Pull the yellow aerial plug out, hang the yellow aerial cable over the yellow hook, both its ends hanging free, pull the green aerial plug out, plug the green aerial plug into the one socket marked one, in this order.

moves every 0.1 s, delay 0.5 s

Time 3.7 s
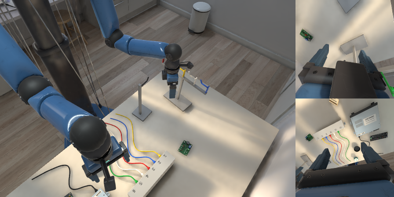C554 R474651293508600498417506444094e413620343 L533691403507599493496507600094e461645447

hold
B501496500
B504485500
L499499499 B508472500
B512460500
B514451499
B515445499
B516445500
B515449500
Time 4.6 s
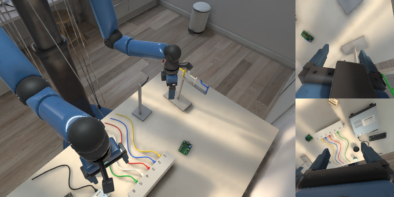C554 R472650289508600498417505444094e409620338 L530691399507599492496508600094e457645442

B512456500
R503498505 B509467500
B506480500
B502492500
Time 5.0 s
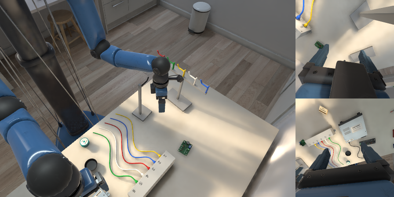C554 R456651266508600499417506444094e396620318 L515690376508599494496507600094e443645421

hold
hold
hold
hold
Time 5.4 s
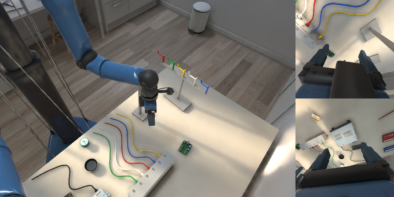C554 R447651253509600499417506444094e387620304 L506690363508599494496507600094e434645408

hold
hold
hold
hold
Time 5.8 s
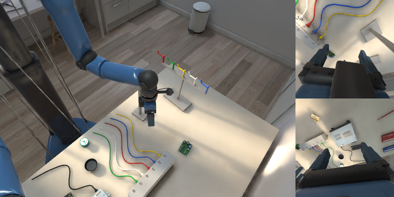C554 R448651254508600498417506444094e386620304 L507691364507599493496507600094e434645408

hold
L501500498499497500500
L501500494499492500500
L502500489498486500500
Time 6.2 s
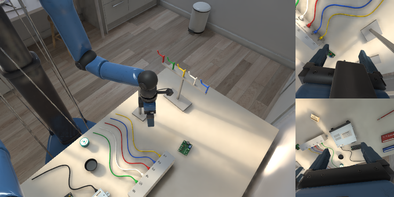C554 R447651253508600498417506444094e386620304 L506690363508599493496507600094e434645408

L503500484496480500500
L503501481494475499500
L504502481493472499500
L504503481492471499500
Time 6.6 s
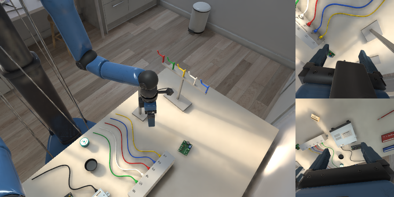C554 R448651254508600498417506444094e386620304 L507691363508599493490508599094e435645408

L504504482490470498460
L504506483489470499460
L503506485488471499460
L502507485487472499500
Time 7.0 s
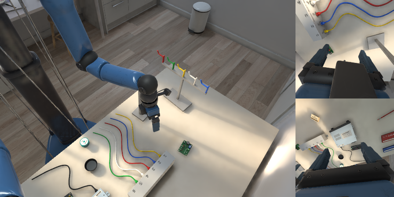C554 R448651253508600498417506444094e386620304 L508691354512599488455516588094e436645406

L501508487486472500500
L502509488485472501460
L502510489484472501461
L500510491483473501500
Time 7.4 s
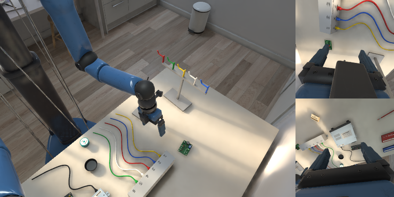C554 R448651254508600498417506444094e386620304 L510694347521596480422529556094e434645406

L500511492482474501500
L500513493480474502500
L499513494479475503500
L498514496479476504500
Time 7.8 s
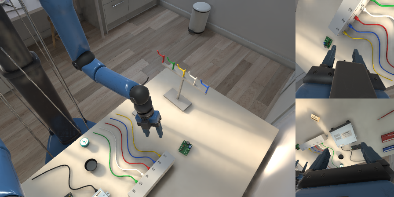C554 R448651254508600498417506444094e386620304 L511698341531590471407535510038e430646408

L498515497479477504500
L498514499479480504500
L498512500481484503500
L498509500487489502500
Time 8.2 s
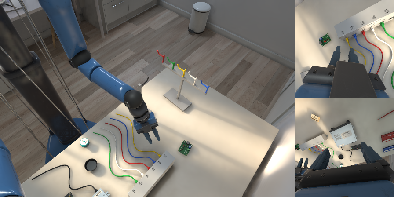C554 R448651254508600498417506444094e386620304 L511704338543581460412528463028e425647412

L498505500492493502500
hold
hold
L500500500
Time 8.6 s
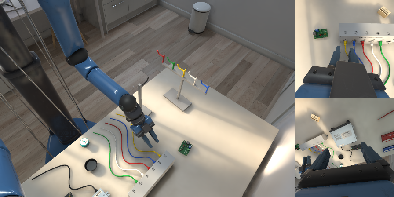C554 R448651254508600498417506444094e386620304 L510710337552570451427506432028e421647416

hold
L501500500
L502503498
L504507496
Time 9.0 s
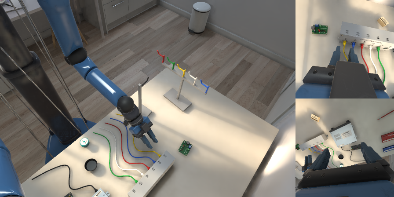C554 R448651254508600498417506444094e386620304 L510712337554567449432500427028e421647416

L506512494
L509516492
L509518491
L509517491
L509517491
L509517492
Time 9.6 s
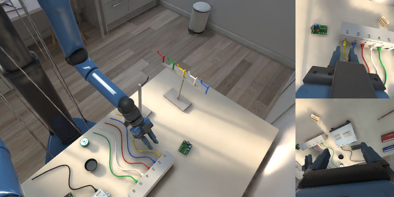C554 R448651254508600498417506444094e386620304 L511714336554567449432500427028e423647414

L507513494
L505509496
hold
hold
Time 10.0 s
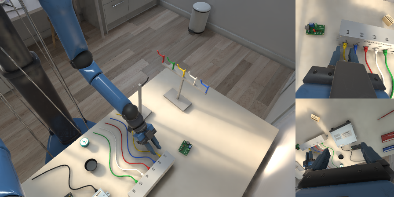C554 R448651254508600498417506444094e386620304 L516722331554567449432500427028e431646407

hold
L500500500500500500472
hold
hold
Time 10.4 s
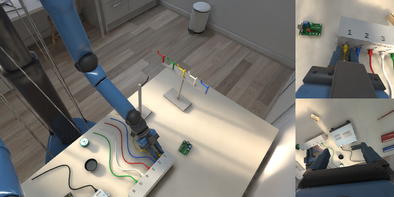C554 R448651254508600498417506444094e386620304 L519727329554567449432500427028e436644403

hold
hold
hold
hold
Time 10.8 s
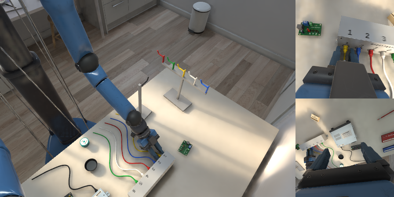C554 R448651254508600498417506444094e386620304 L518727329554567449432500427028e436644403

hold
L497500503
L494500506
L490500510
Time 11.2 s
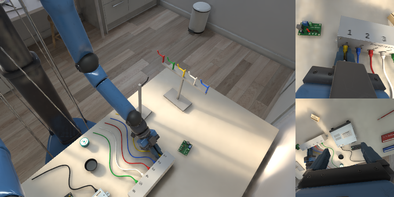C554 R448651254508600498417506444094e386620304 L518727329554567449431500427012e436644403

L485500514
L483500516
L483500517
L487499516500498501500
L496498513500497500500
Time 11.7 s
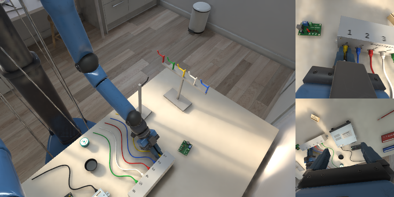C554 R448651253508600499417506444094e386620304 L518727329554567449431500427012e435645404

L505500512501494501500
L512500513502492503500
L514498514502491503500
L513497515502490502500
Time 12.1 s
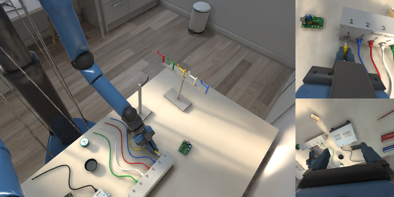C554 R447651254508600498417506444094e386620304 L512727336555567450432500426012e428646409

L513499513502491502500
L513501511502492502500
L513504508501492502500
L513507505501493502500
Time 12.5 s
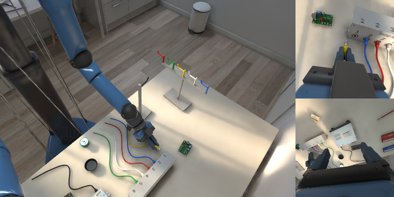C554 R448651253508600498417506444094e386620304 L516727342557570457441499419012e428646410

L512506502502495502500
L509505501501496501510
hold
hold
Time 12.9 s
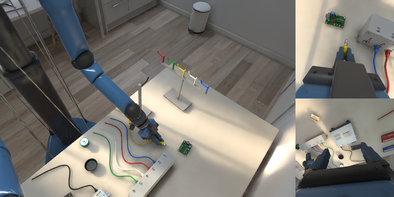C554 R447651254508600498417506444094e386620304 L522728347560573467452499412012e431646408

hold
hold
L500500500
hold
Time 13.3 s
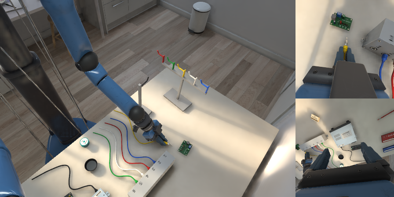C554 R448651253508600498417506444094e386620304 L526730347561574471458500409014e435645405

hold
hold
L499494501
L496487502
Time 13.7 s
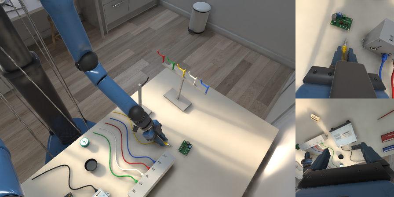C554 R447651254508600498417506444094e386620304 L525730347561574471457500410022e435645405

L488479504500501500500
L479474507500504500500
L467481511500509499500
L456492515499512499500
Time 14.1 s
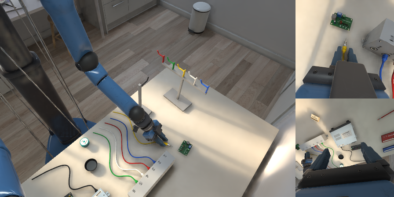C554 R448651254508600498417506444094e386620304 L526729347561574471457500410022e435645406

L450497516498514499500
L450497515498514498500
L455498514499513498500
L461499512499511498500
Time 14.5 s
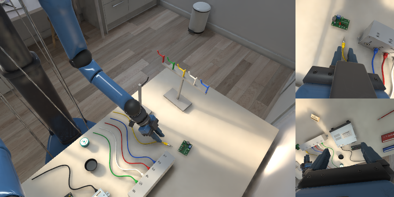C554 R448651253508600498417506444094e386620304 L516720350559574467451500413022e423647415

L473499508499508499500
L484499504499505500500
L492500502
L498500501500501500500
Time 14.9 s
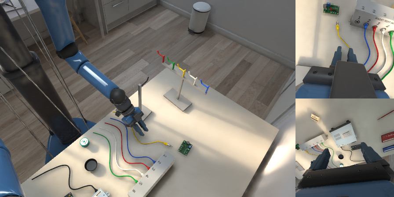C554 R448651254508600498417506444094e386620304 L495718357552572454434500425022e405645428

hold
hold
L500503499500502500500
L501507497500504500500
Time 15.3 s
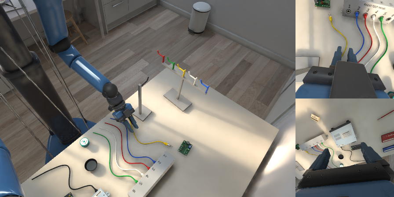C554 R448651254508600498417506444094e386620304 L486718360549571449428500430022e399643432

L504511494500508500500
L505515492500510500500
L505517493500509500500
L503518495500506500500
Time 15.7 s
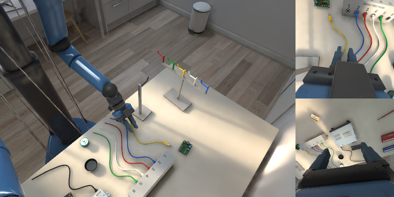C554 R448651254508600498417506444094e386620304 L486719359548571449427500432022e399643432

L501515498
L499512500
L499507501
hold
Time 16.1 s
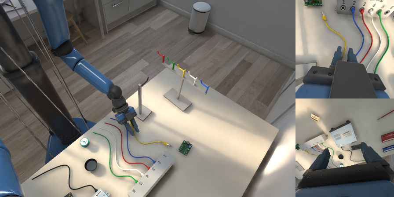C554 R448651254508600498417506444094e386620304 L488725356541571443419500441022e404645426

hold
L500500500500500500478
hold
hold
